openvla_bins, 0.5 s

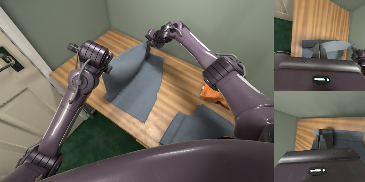R 74 -311 848, -34 -16 93, 78 51 37, 4. L -148 -98 578, -15 0 99, 53 -84 8, 4. Base. Head -14 57. Camera 1494, 0 -54 -84

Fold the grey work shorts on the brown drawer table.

119 117 122 133 131 127 2 120 111 116 134 124 126 1 128 128 128 128 128
